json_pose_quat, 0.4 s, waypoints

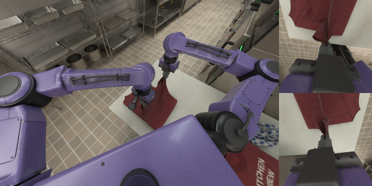R 405 -319 227, -6 -4 -100, 86 50 -7, 4. L 288 -121 226, -7 -4 -100, -86 -50 8, 4. Base. Head -22 60. Camera 112 -26 677, 46 -19 -87, -38 -93 0
{"right": {"position": [0.405, -0.319, 0.227], "rotation": [0.017, -0.498, -0.867, 0.030], "gripper": 0.004}, "left": {"position": [0.288, -0.121, 0.226], "rotation": [0.035, 0.866, -0.498, -0.021], "gripper": 0.004}, "base": [0.000, 0.000, 0.000], "head": [-0.385, 1.045]}

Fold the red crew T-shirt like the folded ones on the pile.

{"right": {"position": [0.397, -0.326, 0.227], "rotation": [0.018, -0.507, -0.861, 0.031], "gripper": 0.002}, "left": {"position": [0.284, -0.127, 0.226], "rotation": [0.034, 0.862, -0.506, -0.021], "gripper": 0.001}, "base": [0.001, 0.000, 0.001], "head": [-0.383, 1.046]}
